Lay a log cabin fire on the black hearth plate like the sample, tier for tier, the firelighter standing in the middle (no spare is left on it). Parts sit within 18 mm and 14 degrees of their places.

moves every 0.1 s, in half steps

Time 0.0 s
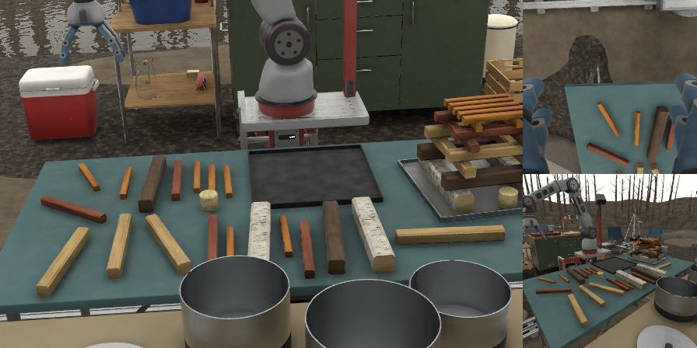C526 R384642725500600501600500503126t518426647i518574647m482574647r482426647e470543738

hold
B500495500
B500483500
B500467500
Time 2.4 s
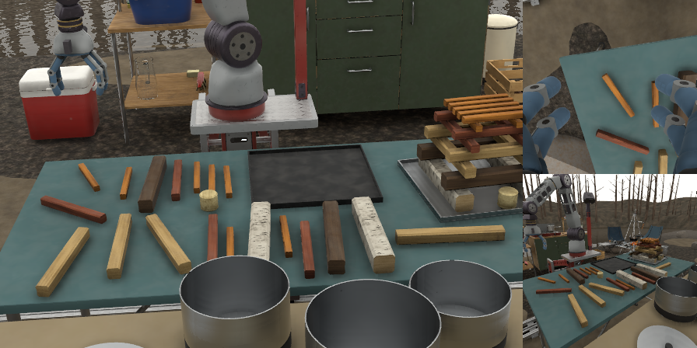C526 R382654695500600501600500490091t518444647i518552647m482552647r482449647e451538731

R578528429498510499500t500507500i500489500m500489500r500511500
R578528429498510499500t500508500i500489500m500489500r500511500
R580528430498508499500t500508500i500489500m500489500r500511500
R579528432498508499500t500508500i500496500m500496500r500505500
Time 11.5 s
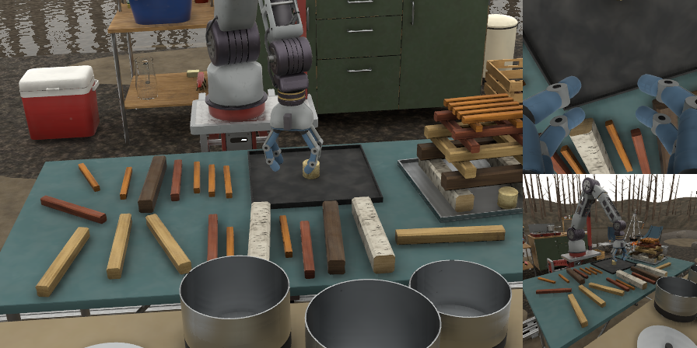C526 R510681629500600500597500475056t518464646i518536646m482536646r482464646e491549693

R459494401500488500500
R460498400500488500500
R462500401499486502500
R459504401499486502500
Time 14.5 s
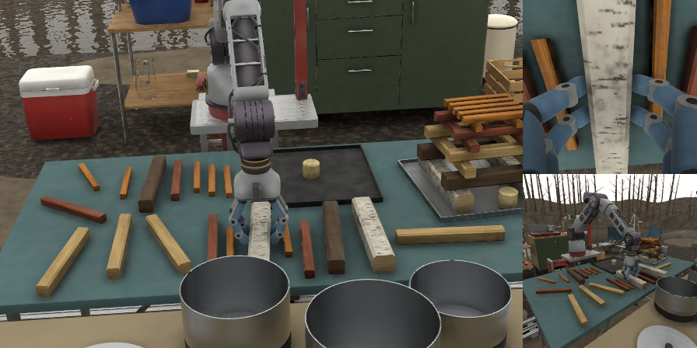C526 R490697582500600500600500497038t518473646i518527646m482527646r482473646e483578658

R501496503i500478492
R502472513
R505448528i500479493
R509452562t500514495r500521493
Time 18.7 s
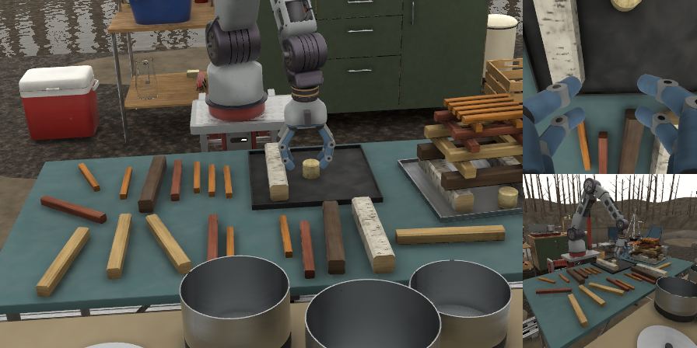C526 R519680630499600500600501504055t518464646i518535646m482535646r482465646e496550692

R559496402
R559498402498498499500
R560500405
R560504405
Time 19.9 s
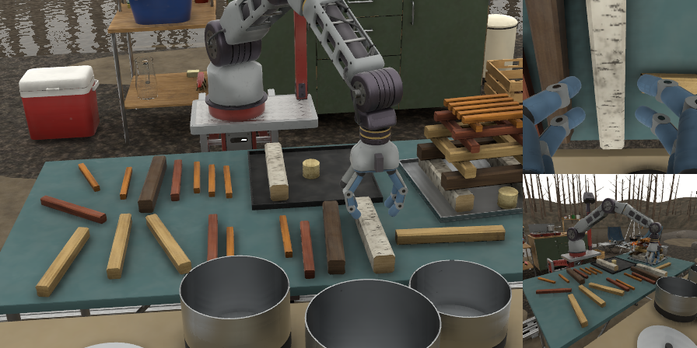C526 R549684582500600500600500505055t518464646i518535646m482535646r482465646e513584661

hold
R499524502
R498546503
R498550503
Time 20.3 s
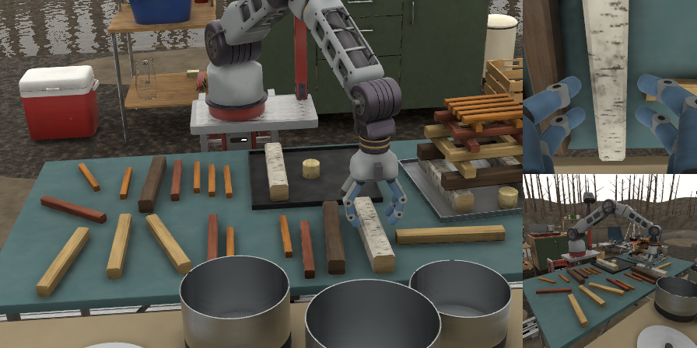C526 R548691583500600500600500505055t518464646i518535646m482535646r482465646e513586660

R499538502t500501500i500499500m500499500r500501500
R500526500t500505500i500495500m500495500r500505500
R500514500t500508500i500492500m500492500r500508500
Rt500504500i500498500m500499500r500503500
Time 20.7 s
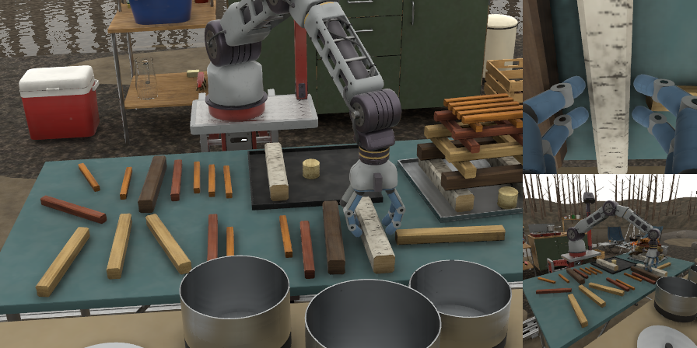C526 R548695583500600499600500505045t518470646i518530646m482530646r482469646e514588659

Rt500504499i500493499m500493499r500507499
Rt500501500i500499500m500499500r500501500
Rt500504500i500496500m500496500r500504500
Ri500501501m500501501r500499501
Rt500502500i500496500m500496500r500504500
R501496503t500507498i500487497m500487497r500513497
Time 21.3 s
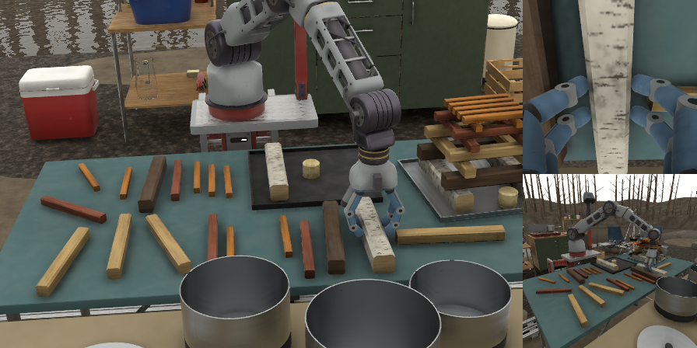C526 R548695583500600499600500505040t518472646i518528647m482529647r482472647e514588659

R499472513t500513496i500478493m500478493r500521493
R498450529t500515495i500477492m500477492r500523492
R497450563
R496470594i500479493
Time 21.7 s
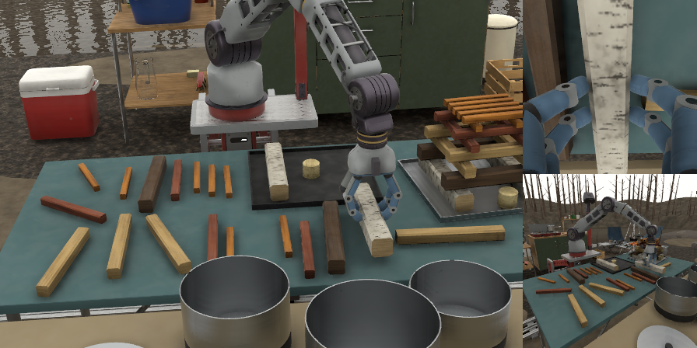C526 R548688590500600499600500505036t518473646i518526646m482526646r482474646e513579665

R494482609
R492490608
R494492609
R494494609503502499500
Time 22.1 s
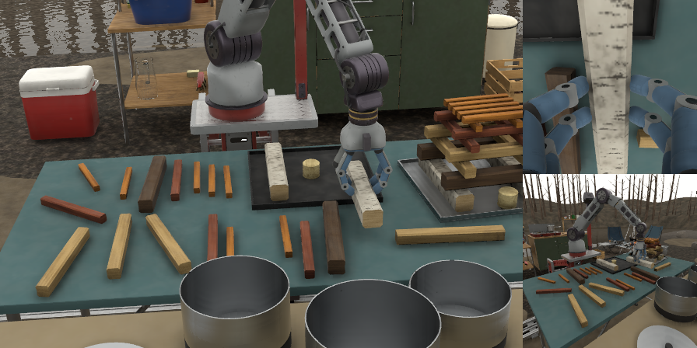C526 R547686613500600499600500505036t518473646i518526646m482526646r482474646e511564679

R494496609
R494498609
R494500609
R492504608
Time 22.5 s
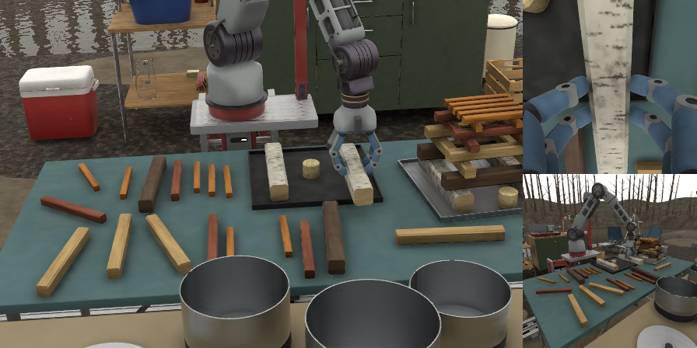C526 R545686637500600500600500504036t518473646i518526646m482526646r482474646e509554691

R493506606
R495510600502502501500
R495516579
R497520555
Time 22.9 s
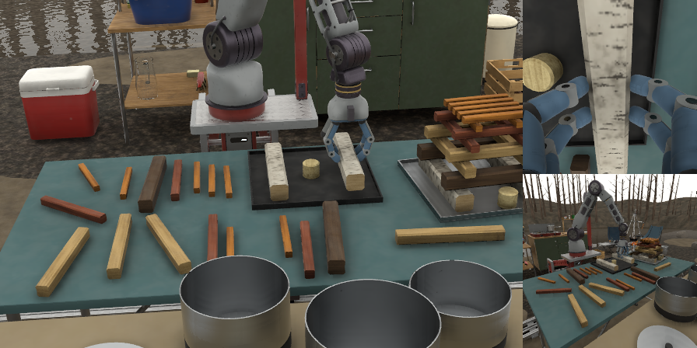C526 R544688657500600500600500503036t518473646i518526646m482526646r482474646e509549701

R498514529
R500504509500500500500
hold
hold
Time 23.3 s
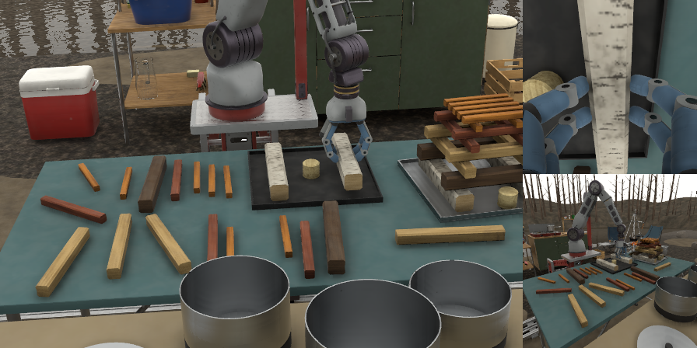C526 R544690661500600500600500503036t518473646i518526646m482526646r482474646e510549702

R498512499
R498524499t500511497i500484495m500484495r500516495
R498524499t500504499i500494499m500494499r500506499
R498514499t500499500i500501500m500501500r500499500
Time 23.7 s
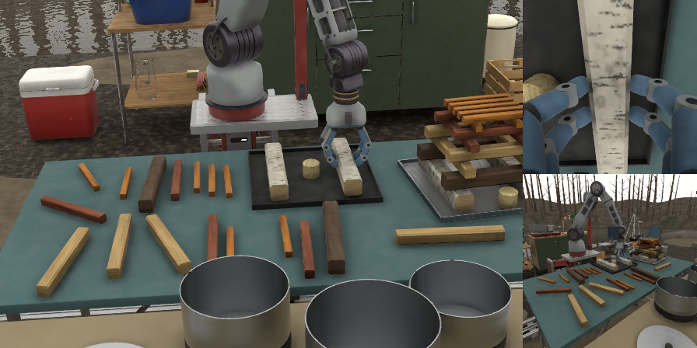C526 R543694661500600500600500503037t518473646i518526646m482526646r482473646e512551699

R500506500
R500504500t500499500r500499500
Rt500499500i500501500m500501500
Rt500497500i500503500m500503500r500497500
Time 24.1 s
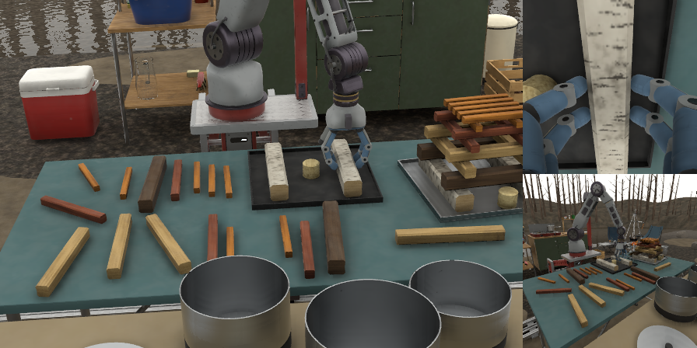C526 R543695661500600500600500503041t518471646i518528646m482528646r482472646e512551699

Rt500494500i500506500m500506500r500494500
Rt500495500
Rt500498500
R499494497r500499500
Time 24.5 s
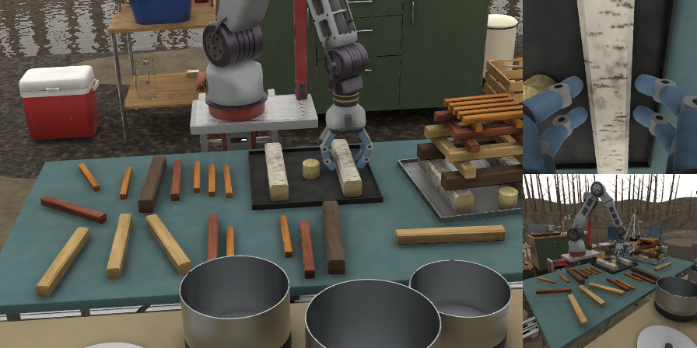C526 R543695661500600500600500503051t518466646i518533646m482533646r482466646e512551699

R498470487
R494448469i500499500m500499500r500502500
R488452439500502500500t500502500i500496500m500496500r500504500
R482472410t500507499i500489498m500489498r500511498
